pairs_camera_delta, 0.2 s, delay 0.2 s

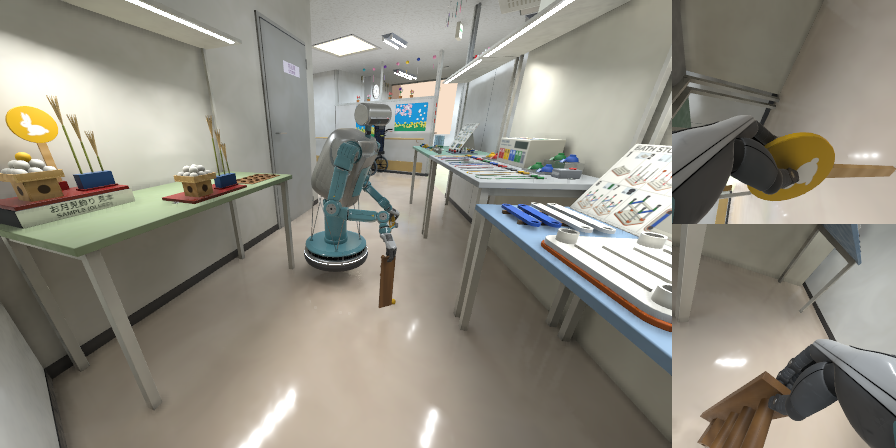R 285 186 1299, -2 92 40, 20 40 -90, 7, tips 14 32 124, 21 53 125, 4 55 125. L 458 -30 1973, -3 64 77, -99 7 -9, 4, tips 15 -35 124, 21 -53 126, 4 -54 125. Base. Camera 1036, -1 -93 -37

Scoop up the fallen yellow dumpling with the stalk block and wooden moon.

R: position x=+0 y=-1 z=+0 rotation rx=+0.0 ry=+0.0 rz=+0.1 grip=-7 thumb thumb_x=+2 thumb_y=+17 thumb_z=-6 index index_x=-1 index_y=-11 index_z=-5 middle middle_x=+0 middle_y=-5 middle_z=-2 | L: position x=+0 y=+0 z=+0 rotation rx=-0.1 ry=+0.0 rz=+0.0 grip=-4 thumb thumb_x=+0 thumb_y=-15 thumb_z=-5 index index_x=-1 index_y=+10 index_z=-4 middle middle_x=+0 middle_y=+5 middle_z=-2 | base forward=+35 left=+75 turn_left=-14.2
